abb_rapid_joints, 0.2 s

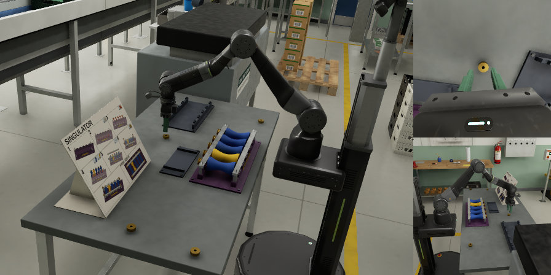R joints -14 56 61 0 62 -1, 685 87 61, 0 0 -100, 26 -97 0, 40. Torso joints 484. Base. Camera 82 1790 916, 21 -87 -44, -96 -28 9
MoveAbsJ [-13.9,56.1,61.4,-0.3,62.3,-0.9], vmax, fine, tool0;
g_MoveTo 39.7;
Set_torso [484.3];
Set_base [0.0,0.0,0.0];

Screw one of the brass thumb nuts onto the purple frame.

MoveAbsJ [-13.8,56.7,61.9,-0.3,61.1,-1.0], vmax, fine, tool0;
